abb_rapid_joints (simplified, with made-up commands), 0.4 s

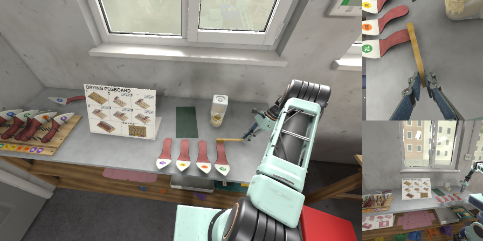R joints 26 70 -5 63 22 73 50, 523 -182 39, -21 44 -87, 98 4 -22, 13. Torso joints 409. Base. Head 6 49. Camera -2 143 763, 66 7 -75, 10 -99 0
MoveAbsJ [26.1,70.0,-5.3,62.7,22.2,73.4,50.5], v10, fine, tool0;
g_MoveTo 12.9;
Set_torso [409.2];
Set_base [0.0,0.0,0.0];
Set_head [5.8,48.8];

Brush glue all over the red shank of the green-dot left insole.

MoveAbsJ [28.4,61.0,-5.0,79.8,22.7,65.1,44.3], v200, fine, tool0;
g_MoveTo 9.3;
Set_base [0.0,0.1,0.0];
Set_head [5.6,48.7];
